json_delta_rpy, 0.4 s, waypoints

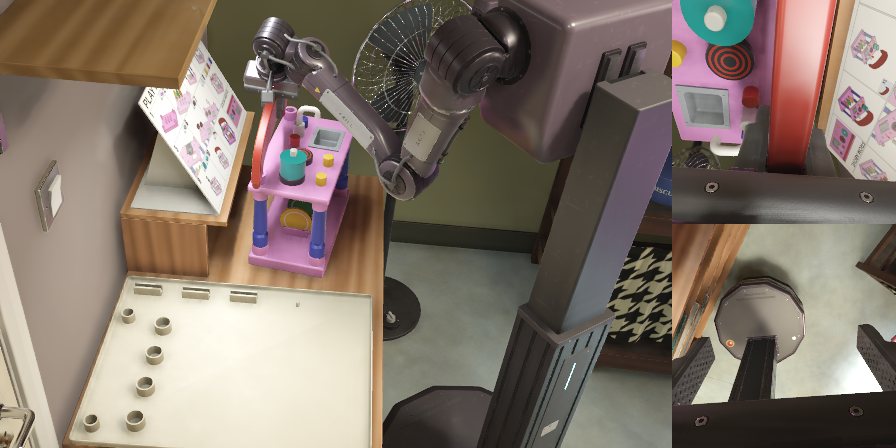R 410 -170 1220, 0 0 -100, 0 -100 0, 110. L 506 333 1126, 29 -17 -94, 64 77 6, 18. Base. Camera -754 1027 1995, 64 -45 -63, -53 -85 7

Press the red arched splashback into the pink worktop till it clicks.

{"right": {"position": {"x": -0.1, "y": 0.6, "z": 0.2}}, "left": {"position": {"x": 51.4, "y": -41.2, "z": -1.3}, "rotation": {"roll": -1.2, "pitch": 3.5, "yaw": -3.9}, "grip": 0.07}}
